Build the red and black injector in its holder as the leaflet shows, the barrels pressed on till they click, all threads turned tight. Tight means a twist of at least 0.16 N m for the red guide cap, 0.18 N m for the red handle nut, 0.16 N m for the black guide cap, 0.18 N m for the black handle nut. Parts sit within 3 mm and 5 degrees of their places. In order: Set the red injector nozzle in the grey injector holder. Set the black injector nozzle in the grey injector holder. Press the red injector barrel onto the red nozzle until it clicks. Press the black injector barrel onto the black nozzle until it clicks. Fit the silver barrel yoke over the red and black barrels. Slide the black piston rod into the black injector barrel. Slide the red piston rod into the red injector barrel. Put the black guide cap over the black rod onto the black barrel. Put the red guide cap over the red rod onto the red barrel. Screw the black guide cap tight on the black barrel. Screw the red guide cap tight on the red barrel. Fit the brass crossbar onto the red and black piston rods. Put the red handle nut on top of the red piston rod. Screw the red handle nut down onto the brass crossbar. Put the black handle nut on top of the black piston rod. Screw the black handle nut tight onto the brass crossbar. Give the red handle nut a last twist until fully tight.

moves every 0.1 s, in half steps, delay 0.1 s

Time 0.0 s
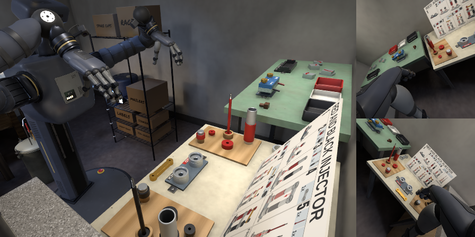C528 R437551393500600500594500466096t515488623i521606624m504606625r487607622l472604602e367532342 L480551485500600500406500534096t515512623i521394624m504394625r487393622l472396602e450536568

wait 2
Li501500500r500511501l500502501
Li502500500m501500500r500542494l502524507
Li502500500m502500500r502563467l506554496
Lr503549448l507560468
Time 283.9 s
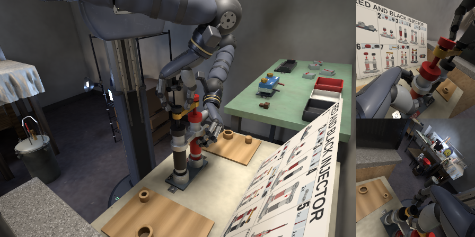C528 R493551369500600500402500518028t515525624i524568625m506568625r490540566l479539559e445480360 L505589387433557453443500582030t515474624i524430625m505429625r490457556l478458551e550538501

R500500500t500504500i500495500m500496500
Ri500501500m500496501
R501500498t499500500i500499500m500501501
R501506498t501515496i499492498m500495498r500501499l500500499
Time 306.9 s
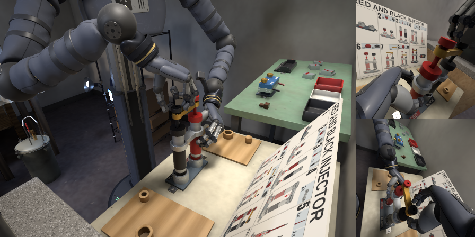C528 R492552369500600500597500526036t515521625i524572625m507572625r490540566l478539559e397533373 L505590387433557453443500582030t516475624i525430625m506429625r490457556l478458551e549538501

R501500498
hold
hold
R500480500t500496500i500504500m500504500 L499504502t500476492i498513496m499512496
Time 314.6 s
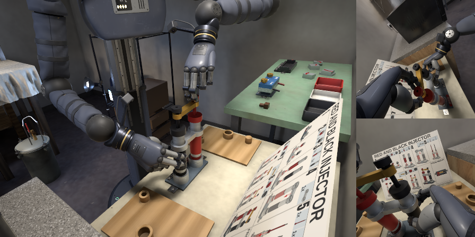C528 R491589368570557543553499415030t515525624i524570625m507570625r490543556l478542551e387555422 L505552386500600500533500594024t515473624i524433625m506434625r490460566l478461559e575499461

Lt500501500i499500500m500501499
Lt501488496i499505498m500507497r500500499l501500499
L500502500t502477492i498510497m499512495r500500497l501500497
L500504500500508500500t502479493
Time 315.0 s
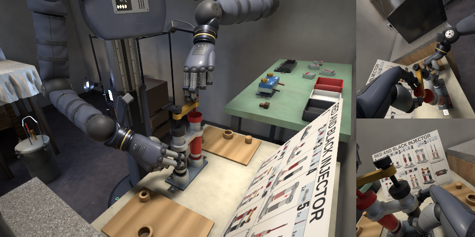C528 R491589368570557543553499415030t515525624i524570625m507570625r490543556l478542551e387555422 L505552386500600500533500594021t515471624i524435625m506436625r490460566l479461559e574499461

L502504501500536500500t502480493i498510497r500500497l501500497e510470501
Rt503534487m499484495 L504504499502564501500r500500497
L505504497502574501500t501475491i499513496m500512495r500500497l500500498
L505504495500576500500t499473489i499515495m500513495r500500497l500500498
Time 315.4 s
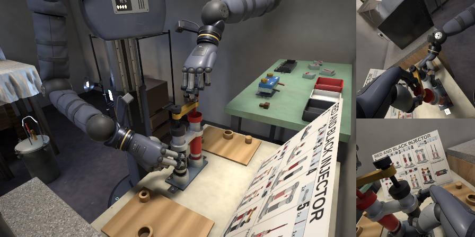C528 R491589368570557543553499415030t515525624i524570625m506570625r490543556l478542551e387555422 L505552386500600501556499583018t518469624i523435625m505438624r490460562l479461556e576494461

L503502495499574502500t497472489i498516495r500500497l500500498
Rt502533488i498483495 L501500496499550502500t495472489l500499498
L500502500499520502500t493472488i498517494r500499498l500499498
Lt492472488
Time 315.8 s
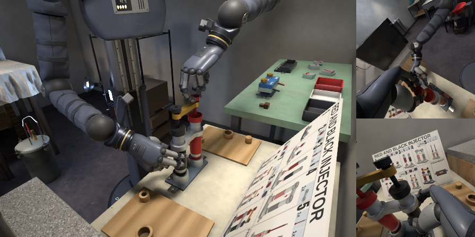C528 R491589368570557543553499415030t515525624i524570625m506570625r490543556l478542551e387555422 L506552385500600500588500547016t522468624i523434625m505439625r491460558l479461553e575491456

L500502500
Rt502532488m500485494 Lt491473488r499499499l500499499
L500500500t495486495i499509497m501506497r500499500l500499500
L499498502501502498500t501500500i499500500m500501500r500501500l500500501
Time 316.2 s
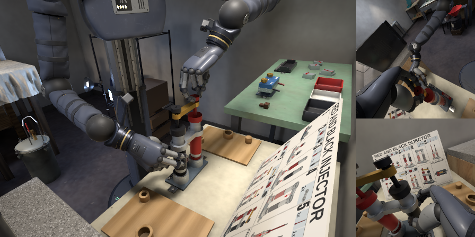C528 R491589368570557543553499415030t515525624i524570625m506570625r490543556l478542551e387555422 L505552385499600500589501546017t521469624i524435625m505439625r490459557l479460552e575491456

L499496504501484498500t501501500i500498500m500499500r500501501l500501501
L499498504500452500500t500502500i500497500m500497500e507500521
L499500504500430500500t499503500i500497500m500496500e502534532
L497500503500422500500t498505500i500496500m500494500r500500502l501500501e491574535
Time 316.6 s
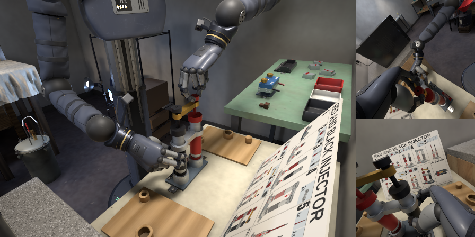C528 R491589368570557543553500415030t515525624i524570625m507570625r490543556l478542551e387555422 L505552386500600500584499555021t522471624i524433625m505437625r490460558l478460552e576490459

L498500501500416500500t496505500i500499500m501494500r500500504l500500503e478596529
L502498499499434502500t495503500r500501504l500501503
L503498497498468501500r500500502l500500502
Lt497501500m501500500r500500502l500500502
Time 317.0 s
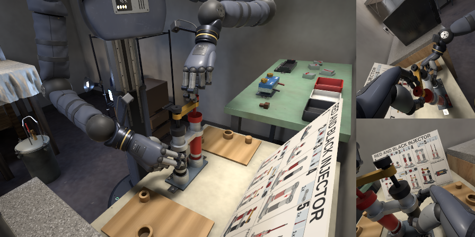C528 R491589368570557543553500415030t515525624i524570625m507570625r490543556l478542551e387555422 L505552387499600500536500593031t518476624i524430625m506430625r490460561l478460555e573506464

Lr500500502
Lr500500502l500500502
Lr500500502
Rt503533488i497482495m499485495 Lt500497500i500505500m500505500r500499503l501501503
L498500501
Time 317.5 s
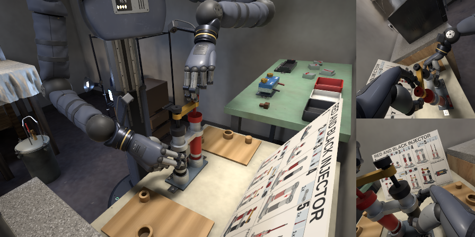C528 R491589368570557543553500415030t515525624i524570625m507570625r490543556l478542551e387555422 L505552386499600500532501595032t515477624i524430625m507430625r490460564l478460558e573507465

Lt500497501i500505500m500505500
Lt500497501i500505500m500505500
L499502502t499497500i499500500m499500500
L499502502502500499500i499501500m500501500
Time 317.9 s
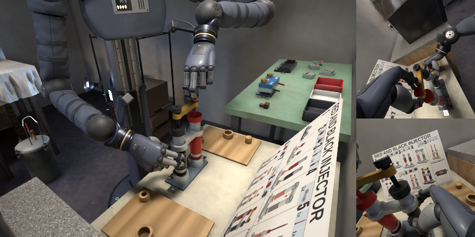C528 R491589368570557543553499415030t515525624i523570625m506570625r490543556l478542551e387555422 L505551386499600499533501595023t516473625i524435626m507435626r490459566l479461560e573507464

Lt501487496i499507498m500507497r500500498l500499498
Rt503532488i498483495 L500504500500500500500t502476492i498514496m500513495r500500497l501500497
L502506501500508500500t503470488i498517494m499517493l501500497
L502506501500540500500m499515493r500500497l501500497
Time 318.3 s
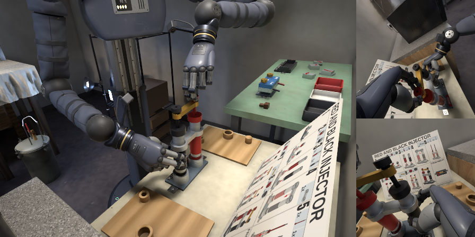C528 R491589368570557543553499415030t515525624i523570625m506570625r490543556l478542551e387555422 L504552387500600500532500595019t515470624i524436625m506436625r490459565l479461558e572507464

L504504499500570500500t503470488i497517494m499515493r500500497
L507504496502582501500t501470488m500514494l500500498
L506504493502584501500t498471488r499500497l500500498
L502502494499572502500
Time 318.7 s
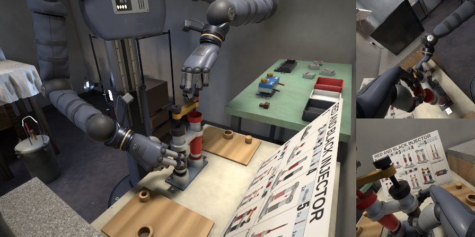C528 R491589368570557543553499415030t515525624i523570625m506570625r490543556l478542551e387555422 L505552386500600500569499572017t521469624i524436626m505438624r491460561l479461555e574501463

R500506500 L501502498499540502500t494473489m501510496r500500497l500499498
Lt490475490i498518494m501508497r500499497l500499498
L499502502500504500500t488477491i498517494m501506497
Lt487478491i499514495m501505497l500499499
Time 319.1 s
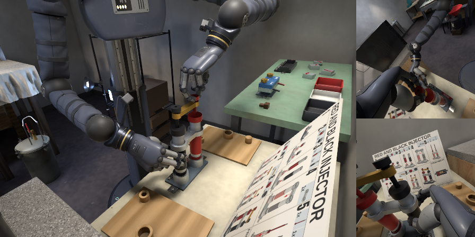C528 R491589368570557543553499415030t515525624i523570625m506570625r490543556l478542551e387555422 L505552385500600500589500546016t524469624i523435626m505441624r490460558l479460553e573500459

Lt486480492i499514496m501504498r500499499l500499499
L499502502502498501500t493488497i499509498m500503499
L499498504502486501500t501498500i499502500m500501500r500500501l500501500
L499498504500482500500t503501500i499499500m500499500r500501501l500501501e506490508
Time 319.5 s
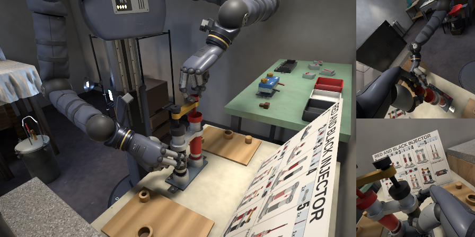C528 R491589368570557543553499415030t515525624i523570625m506570625r490543556l478542551e387555422 L505552386499600500588501547017t521469624i524434626m505440624r490458557l478459551e573500459

L499498504500490500500t502502500i500498500m500498500
Lt501503499i500497499m500497499
Lt499506500i500495500m500493500r500500501l501500501
Lt496507500i500495499m501490500r500501503l501502502
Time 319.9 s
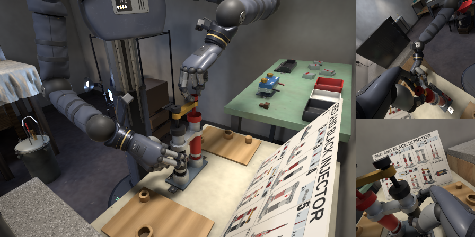C528 R491589368570557543553499415030t515525624i523570625m506570625r490543556l478542551e387555422 L505552386499600500584500554023t523472624i524431626m505437625r490459558l478460552e574498460

Lt494505501i500498500m501490501r500501506l501501505
Lt494503500m501496500
Lt496501500r500499503
Lm500502500r500500502l500500502
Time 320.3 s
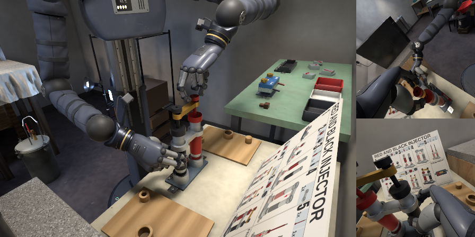C528 R491589368570557543553499415030t515525624i523570625m506570625r490543556l478542551e387555422 L505552387499600500584500554036t518478624i523427626m506426625r490460563l479461557e574498460

Rt501520494i499489497m500491497 L501494498t499500500r500500502l500500502
Rt500504500i500498500m500498500 L501480498t499500500
R499504502t500499500i500501500m500501500 L506464502l500500501
R499502502t500498500i500503500m500502500 L516452509
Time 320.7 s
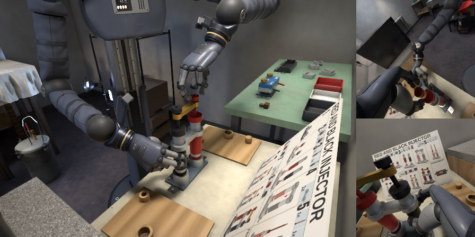C528 R491589368570557543553499415031t515525624i523571625m506570625r490543556l478542551e387555422 L505550386499600500584500554036t516479624i523428626m506428625r490460565l479461559e575498460

R501500502t500497500i499504500m500504500 L526448517
Rt500493500i500506500m500506500r500499501l500499501 L537452524
R496494499t500490500i500508500m500509500r500499502l500500503 L540464527
R482484489t500493500i501505500m500505500r500498506l500499503 L532474521
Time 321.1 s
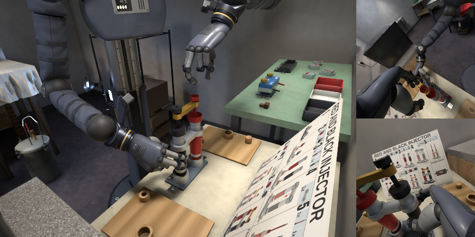C528 R491590368569557544553500415038t515521624i523574625m507574625r490543556l478542551e387555422 L509540389499600500584501554036t515479624i523428626m506428625r490460566l479461559e578492465

R468474479r500499504l501498506 L520484512501500498500
R457466474r500497504 L507494504
R454456471r500498504l500500503
R456442472l500500502
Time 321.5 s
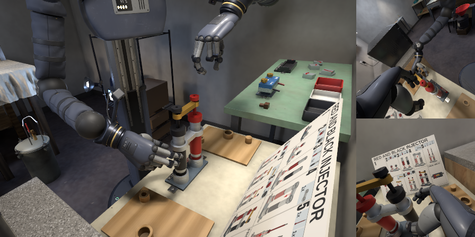C528 R486585365569557543553500415052t515513624i524580625m507580625r490541561l478540556e382554420 L516535393500600500584500554036t515479624i523428626m506428625r490460566l479461559e579490470

R461436475 L500500500
R472446482r500501501
R482466489r500501501
R493486496r500501501
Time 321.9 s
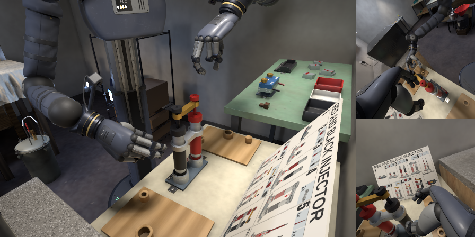C528 R476572359569557543553500415053t515513624i524580625m507580625r490539565l478539559e375551416 L515535393500600500584500554036t515479624i523428626m506428625r490460566l479461559e579490470

hold
R500500500
hold
hold
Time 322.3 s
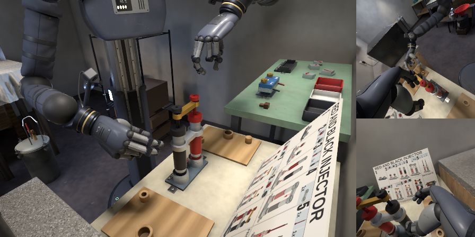C528 R475570359569557544553500415053t515513624i524580625m507580625r490540566l478539559e374550416 L515535393500600500584500554036t515479624i523428626m506428625r490460566l479461559e579490470

hold
hold
hold
hold
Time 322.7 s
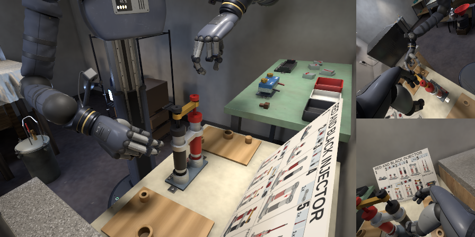C528 R475570359569557543553500415053t515513624i524580625m507580625r490540566l478539559e374550416 L515535393500600500584500554036t515479624i523428626m506428625r490460566l479461559e579490470

hold
hold
hold
hold
